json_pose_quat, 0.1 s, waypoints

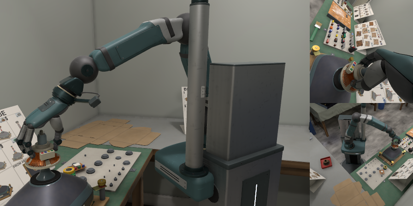R 85 569 222, 18 6 -98, -18 98 2, 43, tips 17 17 124, 24 74 125, 6 75 125. Base. Camera -582 634 473, 83 -51 -21, -52 -85 0
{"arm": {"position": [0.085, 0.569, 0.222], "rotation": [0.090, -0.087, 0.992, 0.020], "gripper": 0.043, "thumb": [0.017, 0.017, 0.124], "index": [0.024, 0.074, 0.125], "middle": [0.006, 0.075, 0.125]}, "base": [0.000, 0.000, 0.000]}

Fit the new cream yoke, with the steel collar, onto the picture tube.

{"arm": {"position": [0.084, 0.567, 0.216], "rotation": [0.187, -0.205, 0.959, 0.051], "gripper": 0.028, "thumb": [0.016, 0.030, 0.122], "index": [0.024, 0.070, 0.124], "middle": [0.006, 0.070, 0.124]}, "base": [0.001, 0.000, 0.000]}
